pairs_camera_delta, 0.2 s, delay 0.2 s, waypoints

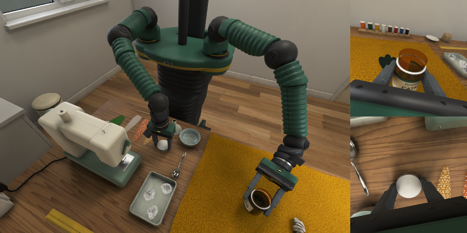R -57 134 753, 0 69 72, -94 -24 23, 57. L 263 282 516, -65 72 -22, -72 -50 48, 59. Base. Camera 655, 0 -69 -72

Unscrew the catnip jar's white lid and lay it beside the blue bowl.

R: position x=+0 y=+0 z=+0 rotation rx=+0.0 ry=-0.2 rz=+0.3 grip=-10 | L: position x=-1 y=+0 z=+0 rotation rx=+0.2 ry=+0.3 rz=+0.4 grip=-10 | base forward=+0 left=+0 turn_left=+0.0
